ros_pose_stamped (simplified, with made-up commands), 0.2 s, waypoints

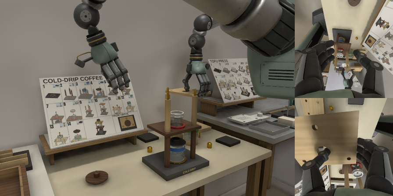R 423 -167 284, 0 0 -100, -98 22 0, 67, tips 0 -45 145, 23 40 147, 0 40 147, -23 40 146. L 520 265 361, -14 -35 -93, 93 -37 0, 50, tips 0 35 145, 23 -33 146, 0 -33 147, -23 -33 147. Base. Camera -13 815 466, 58 -79 -20, -81 -59 -1
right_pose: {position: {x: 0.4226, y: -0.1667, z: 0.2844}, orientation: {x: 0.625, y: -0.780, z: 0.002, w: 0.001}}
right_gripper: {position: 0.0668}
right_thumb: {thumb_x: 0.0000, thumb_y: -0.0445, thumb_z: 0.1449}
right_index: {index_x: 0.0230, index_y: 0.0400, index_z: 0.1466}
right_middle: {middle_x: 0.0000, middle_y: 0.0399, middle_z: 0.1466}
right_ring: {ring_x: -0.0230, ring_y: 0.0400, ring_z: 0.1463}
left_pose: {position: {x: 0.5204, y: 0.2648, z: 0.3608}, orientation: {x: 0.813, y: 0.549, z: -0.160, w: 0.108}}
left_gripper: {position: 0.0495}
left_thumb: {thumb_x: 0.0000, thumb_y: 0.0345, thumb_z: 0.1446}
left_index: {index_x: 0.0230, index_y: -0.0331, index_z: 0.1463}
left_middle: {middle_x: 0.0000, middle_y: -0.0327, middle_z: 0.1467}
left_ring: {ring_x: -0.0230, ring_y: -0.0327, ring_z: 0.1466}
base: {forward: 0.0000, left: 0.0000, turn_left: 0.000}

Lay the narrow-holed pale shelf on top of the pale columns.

right_pose: {position: {x: 0.4254, y: -0.1506, z: 0.3037}, orientation: {x: 0.688, y: -0.726, z: 0.002, w: 0.001}}
right_gripper: {position: 0.0522}
right_thumb: {thumb_x: 0.0000, thumb_y: -0.0210, thumb_z: 0.1410}
right_index: {index_x: 0.0230, index_y: 0.0283, index_z: 0.1447}
right_middle: {middle_x: 0.0000, middle_y: 0.0262, middle_z: 0.1447}
right_ring: {ring_x: -0.0230, ring_y: 0.0263, ring_z: 0.1445}
left_pose: {position: {x: 0.5205, y: 0.2648, z: 0.3610}, orientation: {x: 0.813, y: 0.549, z: -0.160, w: 0.108}}
left_gripper: {position: 0.0501}
left_thumb: {thumb_x: 0.0000, thumb_y: 0.0342, thumb_z: 0.1446}
left_index: {index_x: 0.0230, index_y: -0.0333, index_z: 0.1463}
left_middle: {middle_x: 0.0000, middle_y: -0.0331, middle_z: 0.1468}
base: {forward: -0.0001, left: -0.0001, turn_left: 0.000}
